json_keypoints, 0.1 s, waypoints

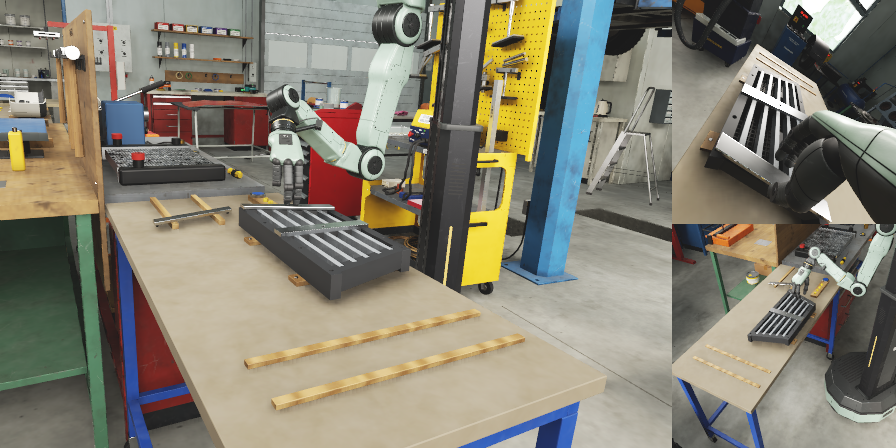R 340 351 92, 0 2 -100, -18 98 1, 34, tips 19 27 149, 31 80 150, 8 81 150, -13 50 69. Base. Camera 206 1646 398, 1 -96 -28, -100 -3 5
{"arm": {"points": [339.5, 349.2, 211.9, 344.5, 324.3, 91.5, 334.9, 377.6, 92.3], "thumb": [19.1, 26.9, 148.9], "index": [30.8, 79.8, 150.4], "middle": [8.2, 80.6, 150.1], "ring": [-13.3, 50.5, 69.0]}, "base": [0.0, 0.0, 0.000]}

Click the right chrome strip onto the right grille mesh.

{"arm": {"points": [339.6, 349.3, 214.4, 345.0, 321.8, 94.0, 334.4, 380.2, 94.9], "thumb": [19.3, 26.0, 148.9], "index": [30.8, 84.2, 150.4], "middle": [8.2, 84.1, 150.2], "ring": [-13.3, 49.8, 74.0]}, "base": [0.0, 0.0, 0.001]}
